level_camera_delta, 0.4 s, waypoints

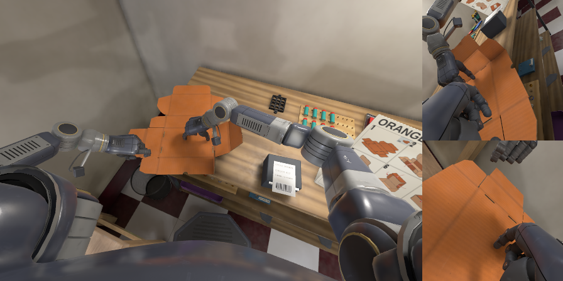R -67 617 380, -1 99 11, -100 -1 3, 59, tips 15 -5 124, 14 94 125, 6 44 69, -10 41 61, -22 40 55. L -273 583 274, 18 98 11, -98 19 -11, 18, tips 16 -24 106, 17 -70 108, 6 -43 72, -10 -40 64, -21 -39 58. Base. Head 6 59. Camera 633, 0 86 51, 100 0 0

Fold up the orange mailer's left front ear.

R504518500499500499485t500505501i501500500m500500503r500500503l500500502 L495514495500502500512t500508501i499492500m500500503r500500502l500500501 B500500500
